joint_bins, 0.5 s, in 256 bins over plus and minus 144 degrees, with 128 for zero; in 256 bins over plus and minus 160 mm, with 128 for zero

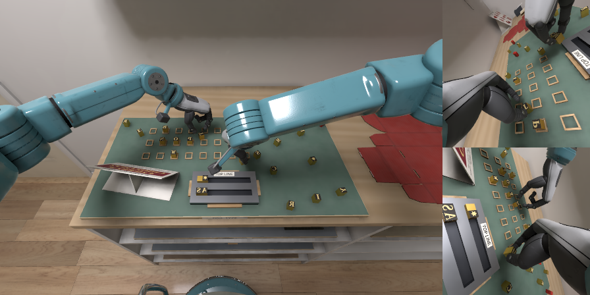R joints 101 18 -109 112 55 -80 72, 452 -58 86, -3 -35 -93, 91 38 -18, 4, tips 15 33 124, 15 61 126, 7 45 64. L joints 80 26 -82 71 91 -52 -27, 582 68 66, 0 0 -100, -41 91 0, 11, tips 15 -28 125, 15 -65 125, 6 -44 74. Torso joints 310. Base. Head 0 52. Camera 143 0 519, 62 0 -78, 0 -100 0

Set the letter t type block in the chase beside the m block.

122 112 133 121 134 112 149 0 128 128 128 128 128 128 128 128 128 128 128 128 128 128 128 128 30 128 128 128 128 128 128 128 128 128 129 128 128 128 128 128
